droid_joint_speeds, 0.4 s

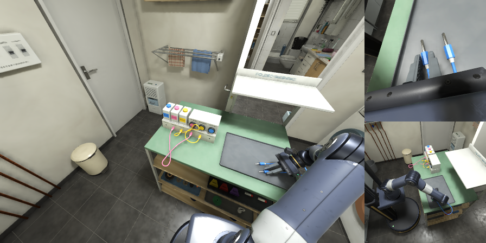R joints 36 59 67 24 92 28, 460 -177 24, -22 65 -72, 95 32 0, 15. Torso joints 498. Base. Camera 21 178 671, 71 22 -67, 30 -95 0

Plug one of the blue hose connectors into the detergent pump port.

[0.02, -0.12, 0.10, 0.11, -0.04, 0.17, 1.00, 0.000, 0.000, 0.000, 0.000]
